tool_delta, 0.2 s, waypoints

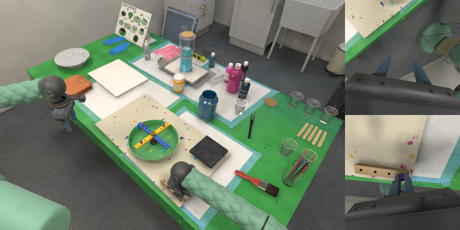R 32 1016 459, 0 100 0, 92 0 -39, 11. L -454 744 667, 0 100 0, 0 0 -100, 57. Base. Camera 1061, 0 72 69, 100 0 0

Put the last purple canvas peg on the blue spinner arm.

R500499491499500500489 L500500500 B500500500
